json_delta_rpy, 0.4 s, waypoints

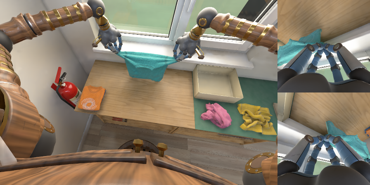R 716 -156 1177, 11 16 -98, 17 97 17, 5, tips 0 -12 180, 12 0 181, 0 12 181, -10 -3 179. L 719 262 1177, 10 -15 -98, -25 95 -18, 2, tips 0 11 180, 11 -3 180, 1 -11 181, -13 -1 180. Base. Camera 103 11 1783, 46 7 -88, 15 -99 0

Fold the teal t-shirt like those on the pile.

{"right": {"position": {"x": -1.1, "y": -0.5, "z": -9.7}, "rotation": {"roll": -0.3, "pitch": 0.0, "yaw": 0.0}, "grip": 0.00, "thumb": {"thumb_x": 0.0, "thumb_y": 27.5, "thumb_z": -19.4}, "index": {"index_x": -42.3, "index_y": -0.1, "index_z": -32.4}, "middle": {"middle_x": 0.5, "middle_y": -41.8, "middle_z": -33.2}, "ring": {"ring_x": 36.7, "ring_y": 2.6, "ring_z": -29.9}}, "left": {"position": {"x": -0.9, "y": 1.9, "z": -9.9}, "rotation": {"roll": 0.2, "pitch": -0.1, "yaw": 0.0}, "grip": 0.00, "thumb": {"thumb_x": 0.0, "thumb_y": -28.2, "thumb_z": -19.4}, "index": {"index_x": -39.4, "index_y": 3.0, "index_z": -31.5}, "middle": {"middle_x": -0.5, "middle_y": 40.1, "middle_z": -32.5}, "ring": {"ring_x": 40.6, "ring_y": 1.1, "ring_z": -30.8}}, "base": {"forward": -0.1, "left": 0.0, "turn_left": 0.0}}
